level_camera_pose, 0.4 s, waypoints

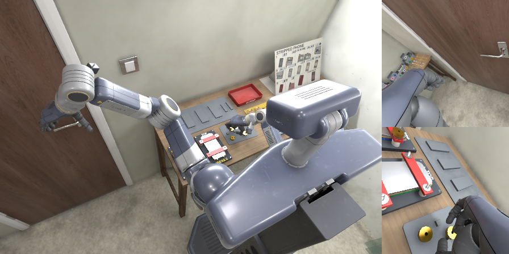R 287 1016 734, 0 100 -1, -84 0 54, 16, tips 17 25 107, 17 68 108, 6 44 74, -10 40 66, -21 39 60. L -348 552 408, 0 100 0, 98 0 -18, 96, tips 15 12 123, 21 -106 124, 4 -106 125, -13 -107 122, -28 -104 102. Base. Camera 1919, 3 80 60, 100 -4 0
R572754433500600499416500554016t500500500i500500500m500500500r500500500l500500500 L413638352500600500598500482096t500500500i500500500m500500500r500500500l500500500 B500500500

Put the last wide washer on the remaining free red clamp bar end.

R578755445500600500448500585016i500501500
